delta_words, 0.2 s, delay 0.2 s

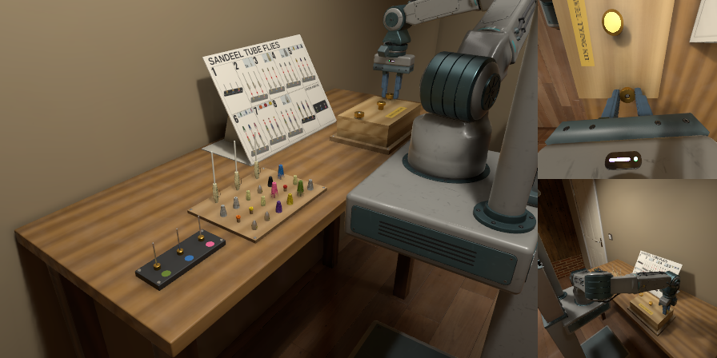R 371 385 1318, -1 100 0, -84 -1 54, 27. Base. Camera 480, -1 46 89, 100 3 0

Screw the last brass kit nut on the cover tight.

R right 1 cw 53 close 26 B500500500
